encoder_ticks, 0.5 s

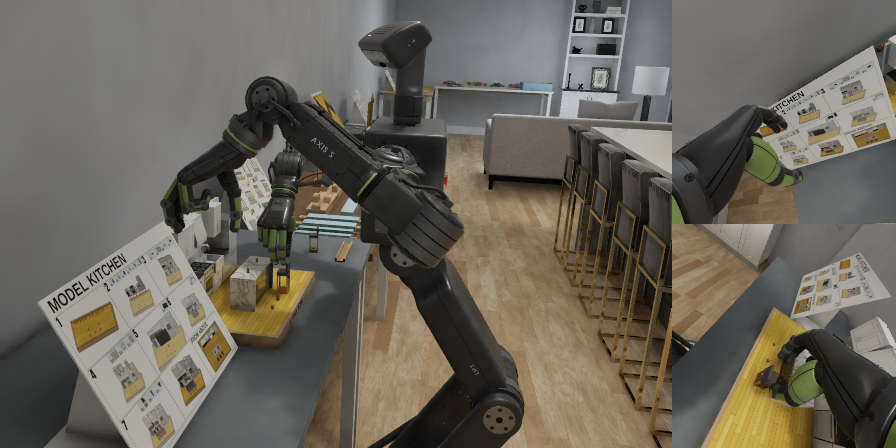R joints 83 34 -94 129 75 -50 11, 292 20 94, -4 1 -100, 7 100 0, 41, tips 15 19 124, 24 75 125, 6 75 125, -10 41 66, -21 39 60. L joints 101 108 -64 116 92 -90 18, 303 503 308, -1 0 -100, -98 -18 1, 71, tips 15 -3 125, 24 -90 125, 6 -90 126, -10 -40 66, -22 -39 60. Torso joints 452. Base. Camera -43 1442 598, 14 -95 -28, -99 -16 4
2989,2439,976,3513,2903,1476,2179,41,15,19,124,24,75,125,6,75,125,-10,41,66,-21,39,60,3202,3274,1321,3365,3091,1024,2251,71,15,-3,125,24,-90,125,6,-90,126,-10,-40,66,-22,-39,60,452,0,0,2048

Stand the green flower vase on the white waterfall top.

3012,2441,997,3521,2938,1461,2180,32,15,27,123,24,71,125,6,72,125,-10,41,65,-21,39,59,3202,3274,1321,3365,3091,1024,2251,72,15,-4,125,24,-90,125,6,-91,125,-10,-40,65,-21,-39,60,452,0,0,2048
